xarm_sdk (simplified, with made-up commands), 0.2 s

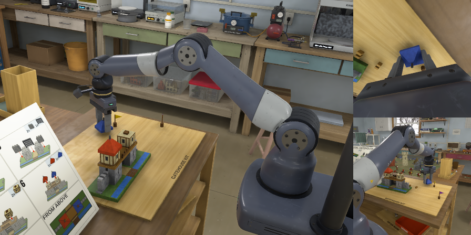R 705 -37 38, 0 0 -100, 87 -49 0, 48. Base. Camera 119 879 622, 29 -85 -45, -93 -35 7
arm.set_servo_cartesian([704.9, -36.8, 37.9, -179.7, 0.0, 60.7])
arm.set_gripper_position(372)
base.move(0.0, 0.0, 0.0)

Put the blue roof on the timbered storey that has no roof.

arm.set_servo_cartesian([684.8, -19.6, 66.7, -179.7, 0.0, 64.8])
arm.set_gripper_position(322)
base.move(0.0, -0.1, 0.0)
